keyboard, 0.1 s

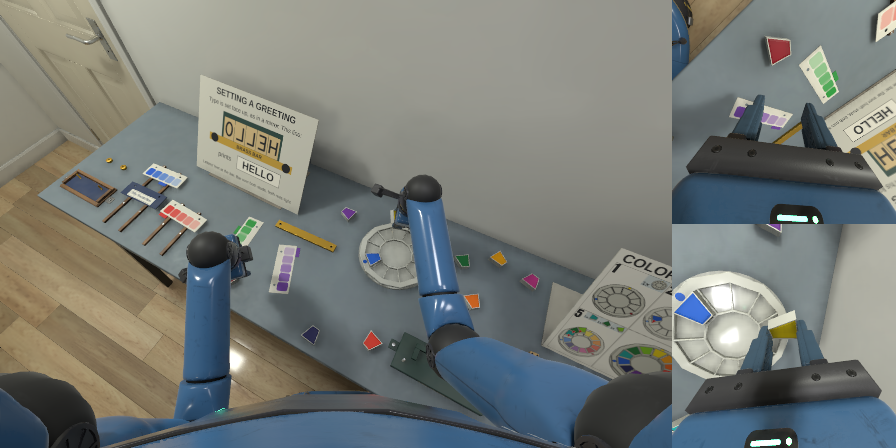R 177 753 510, -3 94 35, 22 -33 92, 36. L -238 740 366, -3 93 36, -28 -36 89, 53. Base. Head 0 57. Camera 848, 0 84 54, 100 0 0

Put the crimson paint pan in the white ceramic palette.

R> x9 L> a2 f2 s1 q1 l1
